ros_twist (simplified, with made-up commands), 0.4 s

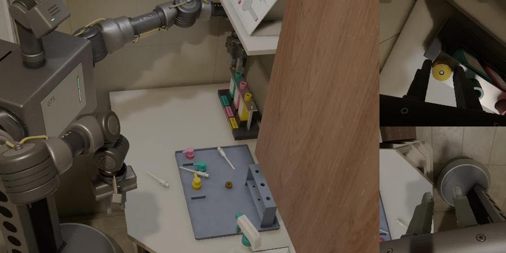R 400 -203 276, 0 0 -100, -68 -73 0, 28. L 468 730 165, 0 0 -100, 81 -59 0, 32. Base. Camera 827 -927 1327, -23 71 -67, 93 36 6

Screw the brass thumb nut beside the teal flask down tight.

right_twist: {linear: {x: 0.000, y: 0.000, z: 0.000}, angular: {x: 0.00, y: 0.00, z: 0.00}}
right_gripper: {position: 0.028}
left_twist: {linear: {x: 0.001, y: 0.002, z: 0.000}, angular: {x: 0.00, y: 0.00, z: 1.65}}
left_gripper: {position: 0.000}
cmd_vel: {linear: {x: 0.000, y: 0.000}, angular: {z: 0.000}}
